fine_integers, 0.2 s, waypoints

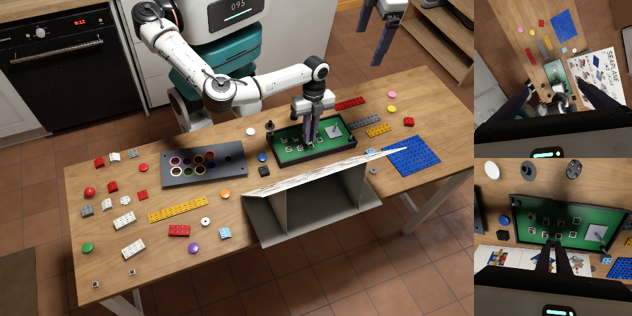R 472 66 81, 24 -10 -97, 32 95 -2, 13. L 480 199 413, 0 0 -100, 86 -50 0, 128. Base. Camera 928 -543 1046, -46 31 -83, 57 82 -1
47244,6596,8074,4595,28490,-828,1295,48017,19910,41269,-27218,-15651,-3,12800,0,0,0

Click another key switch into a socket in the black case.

47544,7977,7025,4294,28490,-666,0,48021,19884,41266,-27224,-15655,7,12800,-19,0,3
